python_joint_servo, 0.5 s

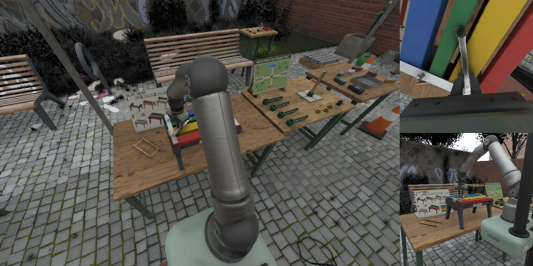R joints 2 34 5 97 -3 49 61, 581 12 268, 0 0 -100, -85 -53 -1, 13. Torso joints 572. Camera 6 120 862, 62 -25 -75, -37 -93 0
arm.servo_j([0.040, 0.589, 0.082, 1.695, -0.057, 0.854, 1.073])
arm.gripper.move(0.013)
torso.move(0.572)

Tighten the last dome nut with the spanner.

arm.servo_j([-0.005, 0.553, 0.005, 1.754, -0.007, 0.835, 1.313])
arm.gripper.move(0.000)
